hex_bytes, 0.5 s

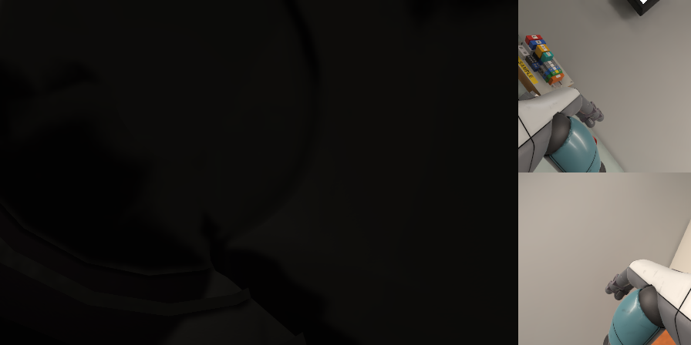R 268 36 835, -93 7 35, 36 3 93, 119, tips 21 -14 152, 30 130 154, 6 130 155. L -267 135 516, 42 12 90, 91 -5 -41, 119, tips 21 13 152, 30 -130 154, 6 -130 154. Base. Camera 301, 1 18 98, 100 -6 0

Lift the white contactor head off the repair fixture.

8008008008008008000008008008008008008008008008008008008008008008000008008008008008008008008008001F880F802
